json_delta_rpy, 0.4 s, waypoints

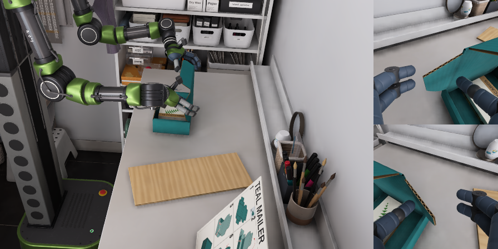R 623 -164 164, 73 38 -57, 50 -86 6, 62, tips 0 -40 140, 12 39 141, -12 39 140. L 631 117 163, 73 -39 -56, -50 -86 -6, 60, tips 0 39 137, 12 -38 139, -12 -38 139. Base. Camera 609 -1318 923, 0 81 -59, 100 3 5

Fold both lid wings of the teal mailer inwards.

{"right": {"position": {"x": -0.8, "y": -0.3, "z": 1.2}, "rotation": {"roll": -0.2, "pitch": 0.1, "yaw": -0.3}, "thumb": {"thumb_x": 0.0, "thumb_y": 0.0, "thumb_z": -0.1}, "index": {"index_x": 0.0, "index_y": 0.1, "index_z": -0.3}, "middle": {"middle_x": 0.0, "middle_y": -0.1, "middle_z": -0.2}}, "left": {"position": {"x": 10.1, "y": -1.7, "z": 0.0}, "rotation": {"roll": 0.8, "pitch": -0.5, "yaw": 0.1}, "thumb": {"thumb_x": 0.0, "thumb_y": 0.0, "thumb_z": -0.1}, "index": {"index_x": 0.0, "index_y": -1.2, "index_z": 1.1}, "middle": {"middle_x": 0.0, "middle_y": 0.5, "middle_z": 0.2}}, "base": {"forward": 0.0, "left": 0.1, "turn_left": 0.0}}
